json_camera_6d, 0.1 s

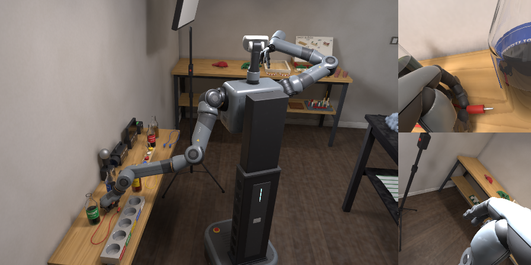R 442 -462 1999, -1 87 49, -29 -47 84, 96, tips 17 -13 122, 29 106 123, 6 107 125, -18 107 121. L -455 391 1522, -1 76 65, 89 -29 35, 0, tips 17 -36 107, 24 -52 108, 6 -45 64, -13 -42 57. Base. Camera 1084, 1 -87 -49
{"right": {"position": [0.442, -0.462, 1.999], "rotation": [-0.958, 0.132, -0.255, -0.287, -0.467, 0.836], "gripper": 0.096, "thumb": [0.017, -0.013, 0.122], "index": [0.029, 0.106, 0.123], "middle": [0.006, 0.107, 0.125], "ring": [-0.018, 0.107, 0.121]}, "left": {"position": [-0.455, 0.391, 1.522], "rotation": [-0.450, -0.579, 0.680, 0.893, -0.287, 0.346], "gripper": 0.000, "thumb": [0.017, -0.036, 0.107], "index": [0.024, -0.052, 0.108], "middle": [0.006, -0.045, 0.064], "ring": [-0.013, -0.042, 0.057]}, "base": [0.000, 0.000, 0.000]}

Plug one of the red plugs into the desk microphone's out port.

{"right": {"position": [0.442, -0.462, 1.999], "rotation": [-0.958, 0.132, -0.255, -0.287, -0.467, 0.836], "gripper": 0.096, "thumb": [0.017, -0.013, 0.122], "index": [0.029, 0.106, 0.124], "middle": [0.006, 0.107, 0.125], "ring": [-0.018, 0.107, 0.121]}, "left": {"position": [-0.455, 0.385, 1.519], "rotation": [-0.450, -0.579, 0.680, 0.893, -0.288, 0.345], "gripper": 0.000, "thumb": [0.018, -0.041, 0.105], "index": [0.024, -0.047, 0.105], "middle": [0.006, -0.045, 0.063], "ring": [-0.013, -0.042, 0.056]}, "base": [0.000, 0.000, 0.000]}
